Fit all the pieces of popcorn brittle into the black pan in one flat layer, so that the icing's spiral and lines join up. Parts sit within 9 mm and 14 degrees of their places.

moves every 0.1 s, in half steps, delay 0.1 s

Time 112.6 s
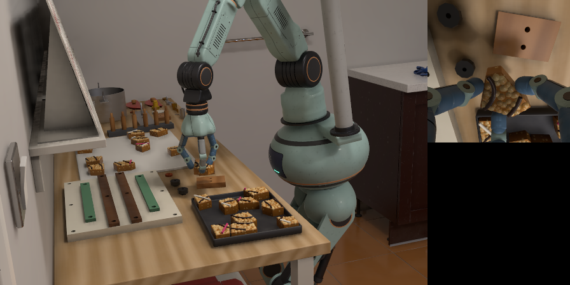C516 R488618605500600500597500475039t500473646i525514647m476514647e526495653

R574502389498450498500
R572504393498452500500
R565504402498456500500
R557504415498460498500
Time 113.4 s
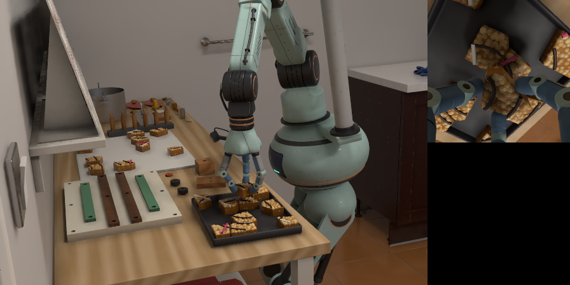C516 R514619568500600500594500535039t500473646i525514647m476514647e535505633

R505502489
R500500496
R500500500498500498500
hold
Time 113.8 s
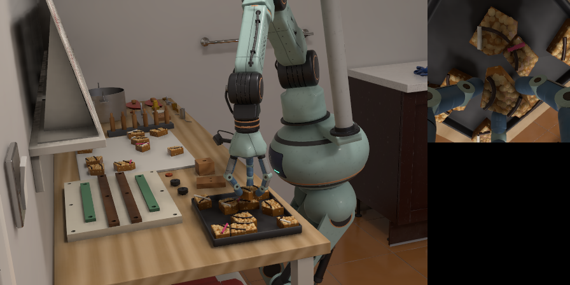C516 R515619565500600500593500538039t500473646i525514647m476514647e535506633

R500500500500500500500
R498502500
R496514498500496500500
R494524497500492498500
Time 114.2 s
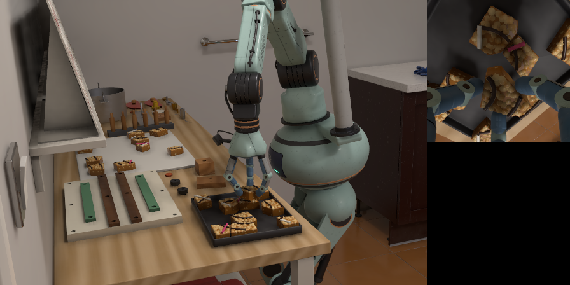C516 R515620565500600499592500538039t500473646i525514647m476514647e535507632

R496526498
R498522500
R500514502
R500508502500502500500
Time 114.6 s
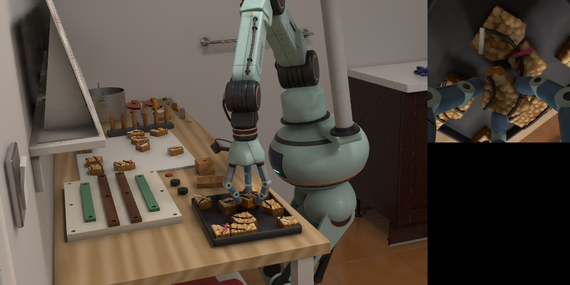C516 R514625565501600499591499541039t500473646i525514647m476514647e534509630

R500506502500504500500i495496498m506498498
R500506502500504500500
R500504502
hold
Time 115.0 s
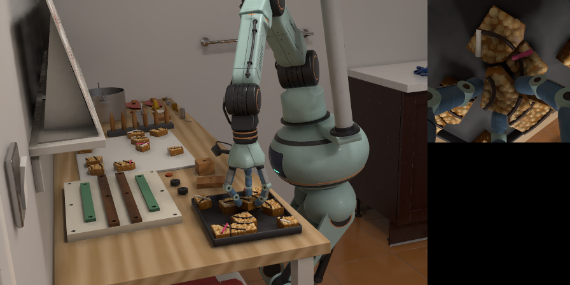C516 R514626566501600499592499539039t500473646i525514647m477514647e534510630

hold
Rt500502500i496498499m504499499
R500500500t500501500i499499500m501499500
Rt500499500i501501500m499501500
Rt500497500i503502500m497502500
